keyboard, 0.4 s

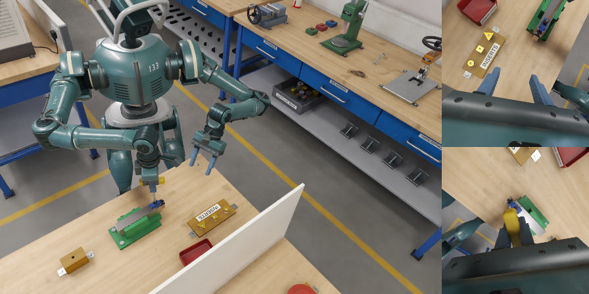R -164 865 649, 1 100 0, 15 0 -99, 16. L -16 896 762, -29 85 -44, -84 -1 54, 60. Base. Camera 1042, 5 72 70, 100 -7 0

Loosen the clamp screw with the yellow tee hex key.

R> f5 e1 x16
